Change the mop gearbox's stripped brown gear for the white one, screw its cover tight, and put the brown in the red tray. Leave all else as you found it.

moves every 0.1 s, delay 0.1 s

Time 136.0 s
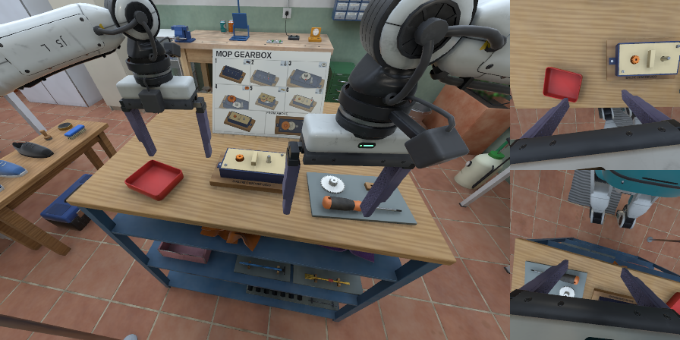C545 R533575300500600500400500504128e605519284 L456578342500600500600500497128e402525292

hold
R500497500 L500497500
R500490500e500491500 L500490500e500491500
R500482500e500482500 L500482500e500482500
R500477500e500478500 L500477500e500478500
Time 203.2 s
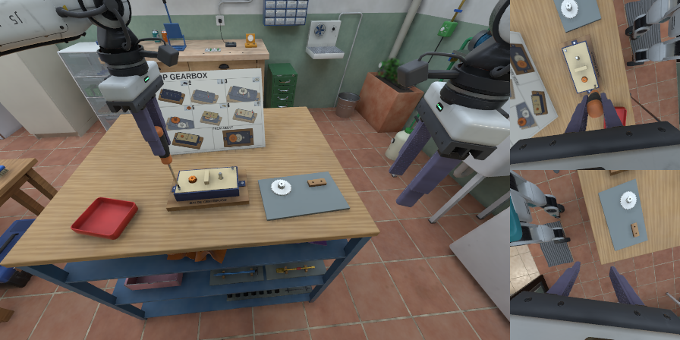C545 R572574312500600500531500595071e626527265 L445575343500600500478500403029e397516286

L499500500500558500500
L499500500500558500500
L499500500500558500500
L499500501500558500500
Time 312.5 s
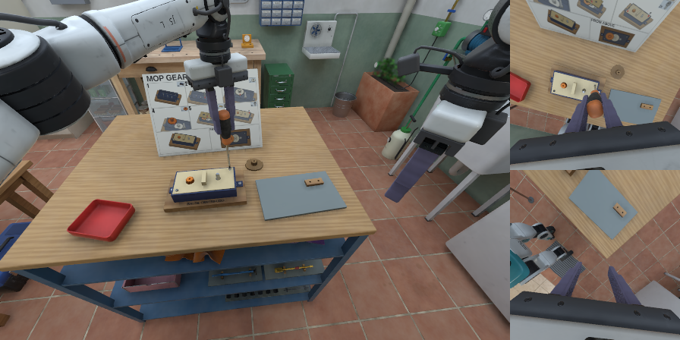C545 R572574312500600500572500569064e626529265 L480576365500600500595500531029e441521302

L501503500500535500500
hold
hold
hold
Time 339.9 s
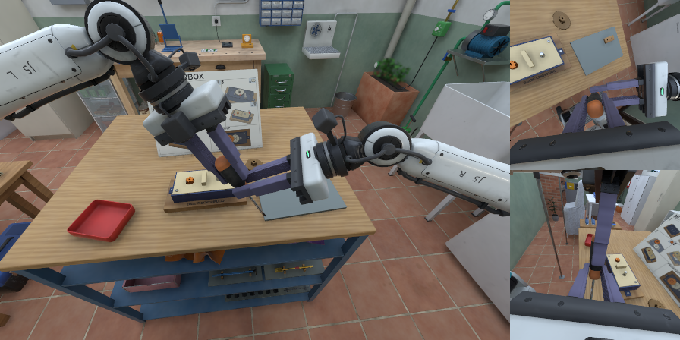C545 R492580318414550510512500599028e615556275 L492573318544590496589456489056e396533290

hold
hold
L497493500
L491480501
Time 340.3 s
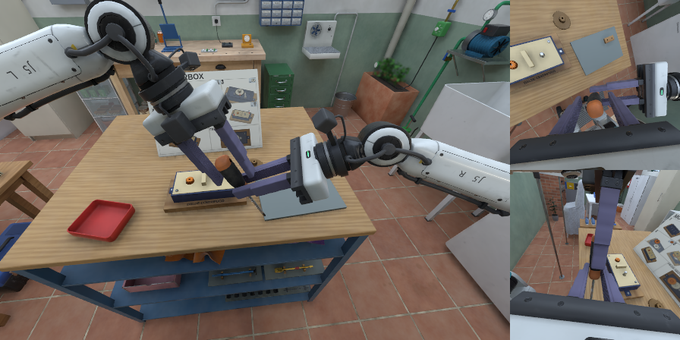C545 R492580318414550510512500599028e615556275 L491572318544590496589456489064e396532289

L483468502
L478460502
L469467501499499504500
L456486500498495510500
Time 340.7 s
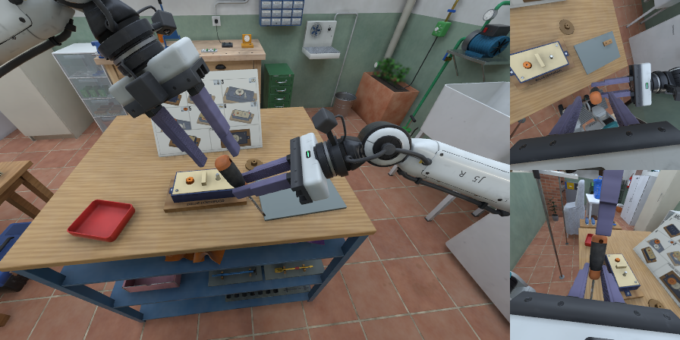C545 R492580318414550510512500599028e615556275 L481557319542591496590457490064e393527286

L448502498498492514500e485490485
L445510497499492517500e485491484
L444512497499492517500
L444512498500491517500
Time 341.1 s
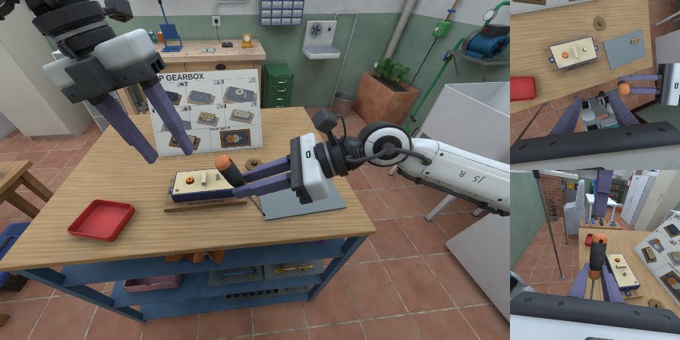C545 R492580318414550510512500599028e615556276 L457560318521598498598479502064e386523279

L448511498500491516500e487496485
L454510498500492514500e488493484
L468507498500495510500e492494488
L486503499500498505500
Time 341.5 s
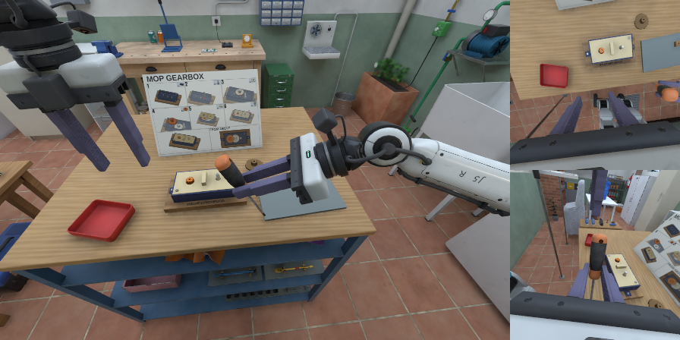C545 R492580318414550510512500599028e616556276 L437564317502600500599498514064e381522273

hold
hold
R512507506501499491500
R524515512502497482500 L500500500
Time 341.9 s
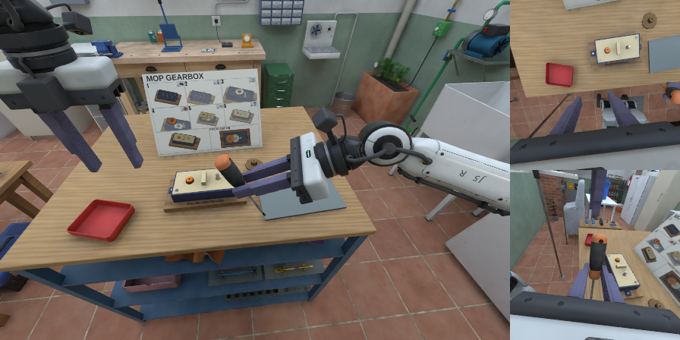C545 R492580318415552510512500599028e615556276 L437564317500600500599500514064e381521273

R529518515502496477500
R530519516502495476500
R531518516502495476500
R532518516501495476500e485478515
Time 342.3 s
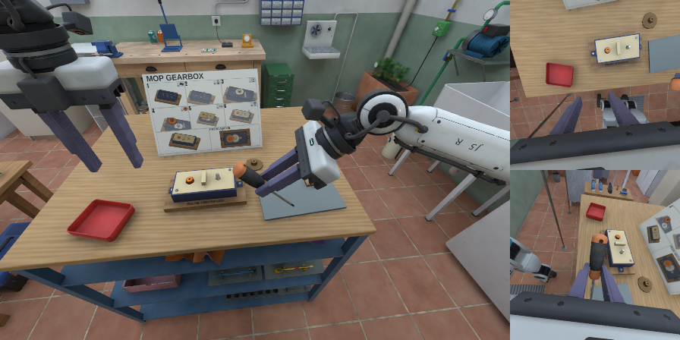C545 R507589325440580507502494600028e611546282 L437564317500600500599500514064e381521273

R533517516501495476500
R533516516501494476500
R532516516500494476500
R532516515499494476500
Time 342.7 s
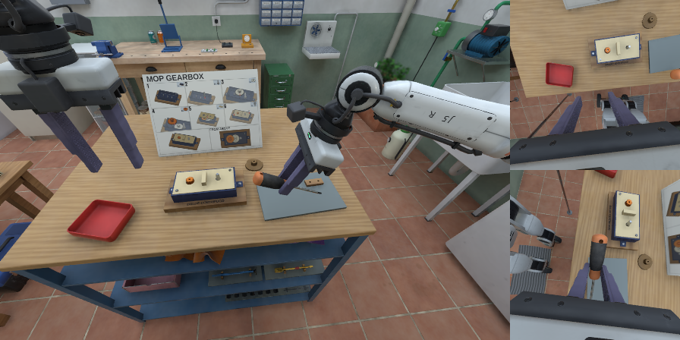C545 R522597333472596503491494599028e603538288 L437564317500600500599500514064e381521273

R529518513499494477500
R524521511499494480500
R516528508499497488500
R510535505500499496500
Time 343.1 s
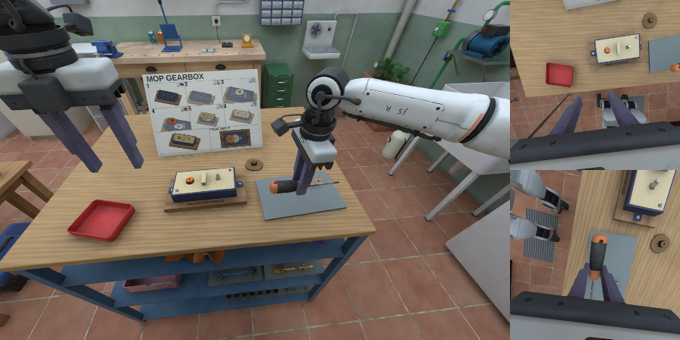C545 R532605337499600500483500598028e595536293 L437564317500600500599500514064e381521273

R505538502
R501536500
R499526500
R499516500
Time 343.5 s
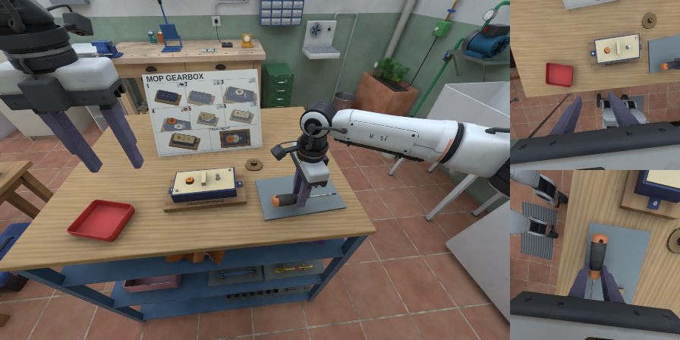C545 R533622338500600500482500598028e593544293 L437564317500600500599500514064e381521273

R500511500
R500510500
R500505500
hold
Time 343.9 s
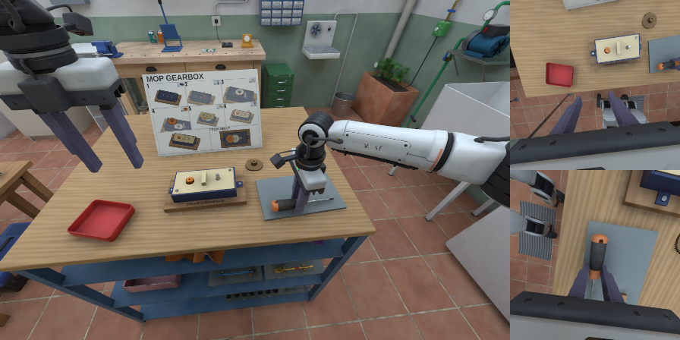C545 R533626338500600500482500598028e593546293 L437564317500600500599500514064e381521273

hold
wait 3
R500499501
hold
R500499500
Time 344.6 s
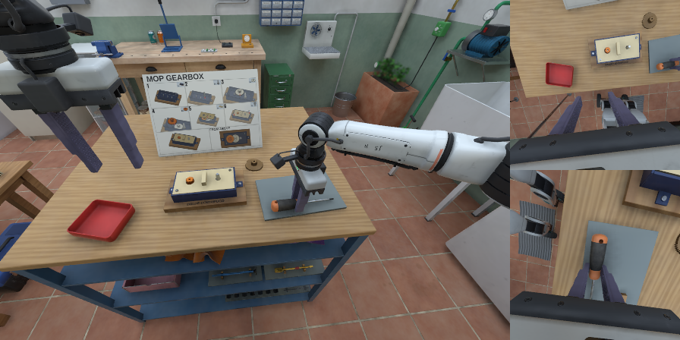C545 R533625338500600500482500598028e593546293 L437564317500600500599500514064e381521273

hold
hold
R500500500500500500526
hold
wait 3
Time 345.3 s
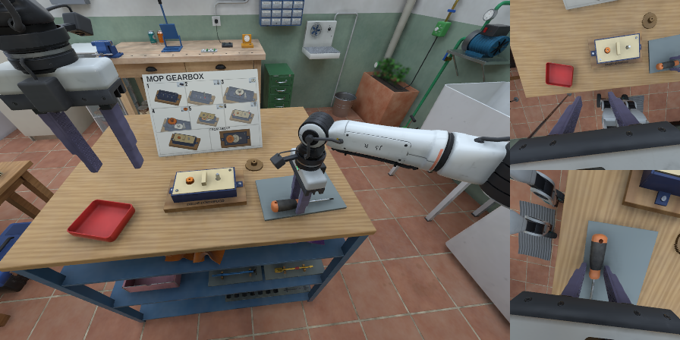C545 R533625338500600500482500598054e593546293 L437564317500600500599500514064e381521273

hold
R500498500
R500488500
R500475500
R500462500
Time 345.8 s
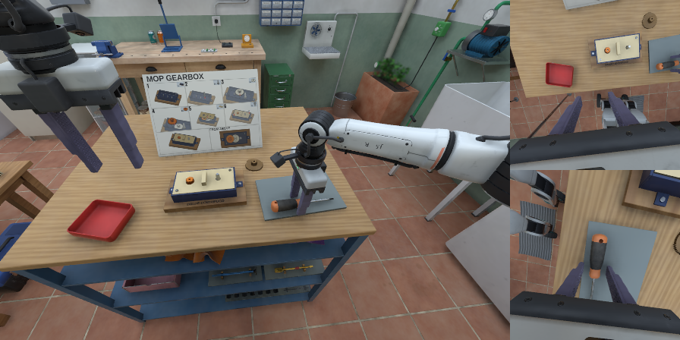C545 R533622338500600500482500598054e593544293 L437564317500600500599500514064e381521273

R500454500
R500455500
R500463500
R500480500e497486501
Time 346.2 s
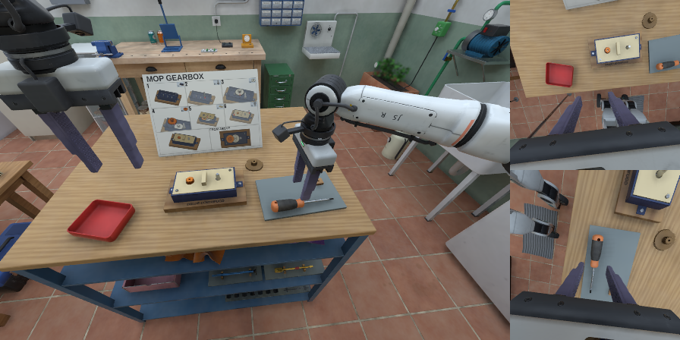C545 R533603338499600500482499598054e594535293 L437564317500600500599500514064e381521273

R500494500e499492500
R500500500e500500500
hold
hold
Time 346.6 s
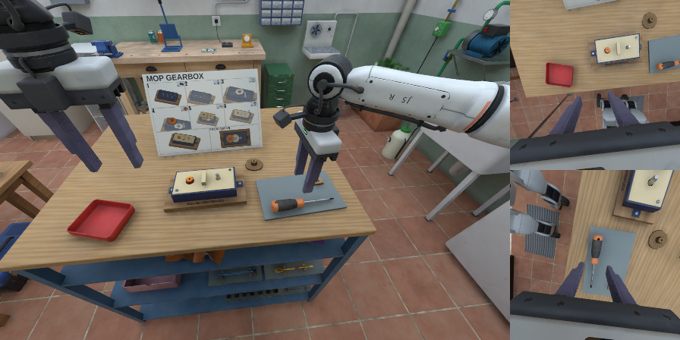C545 R533599338500600500482500598054e594533293 L437564317500600500599500514064e381521273

hold
hold
hold
R500501500
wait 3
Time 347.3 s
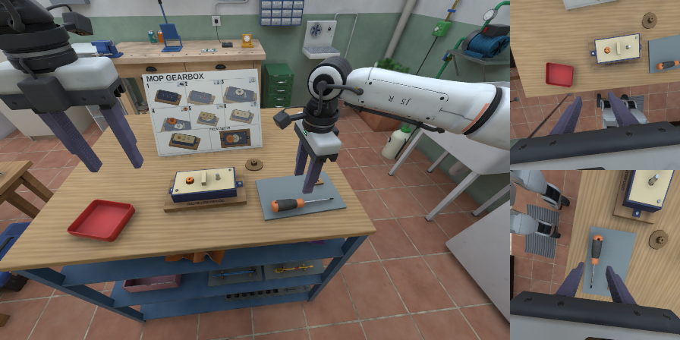C545 R533600338500600500482500598054e594534293 L437564317500600500599500514064e381521273

B500500502
B500500509
B500500519
B500500529
R499500500 L499500500 B500500538
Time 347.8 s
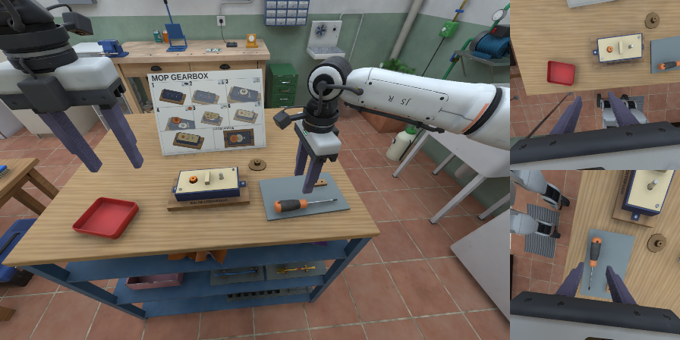C545 R533600338500600500482500598054e593534294 L437564317500600500599500514064e380521271

R499500500 B500500546
R499500500 L499500500 B500500553
L499500499 B500500560
R499500500 B500500566
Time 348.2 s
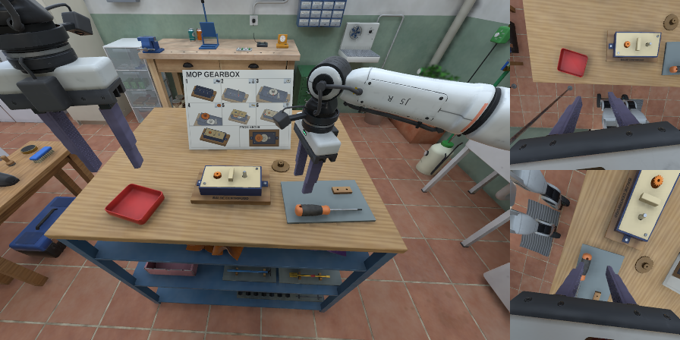C545 R533600338500600500482500598054e591534295 L437564317500600500599500514064e379521269

B500500571
B500500575
B500500578
B500500579
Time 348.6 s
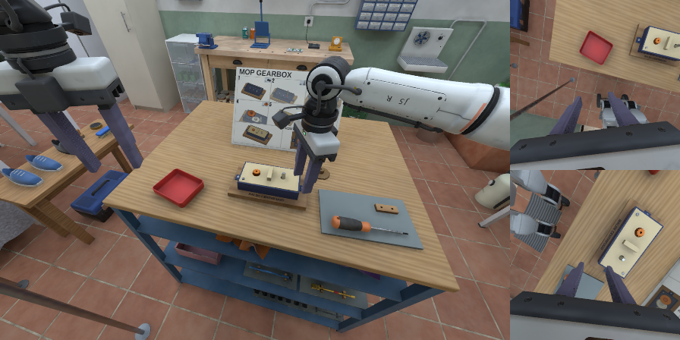C545 R533600338500600500482500598054e591534296 L436564316500600500599500514064e379521269

B500500578
B500500577
B500500575
B500500571
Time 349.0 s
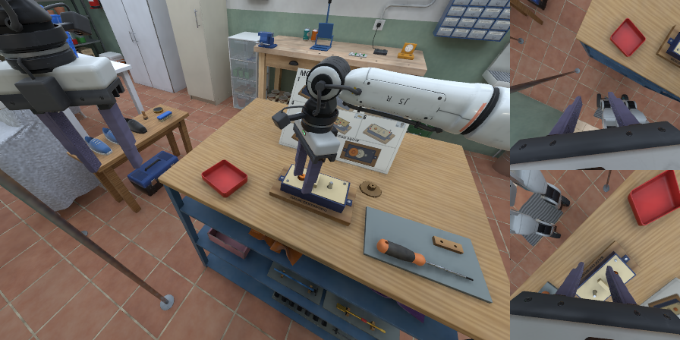C545 R533600338500600500482500598054e591534296 L436564316500600500599500514064e379521269

B500500566
L500500500 B500500561
B500500554
B500500546
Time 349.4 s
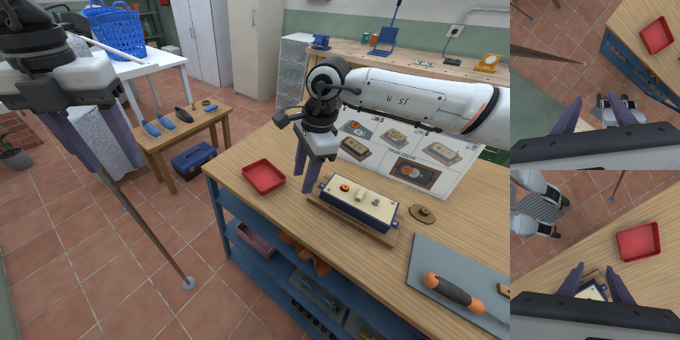C545 R533600338500600500482500598054e592534295 L436564316501600500599500514064e380521270

B500500538
R501500500 L501500500 B500500529
B500500519
R501500500 L501500501 B500500509
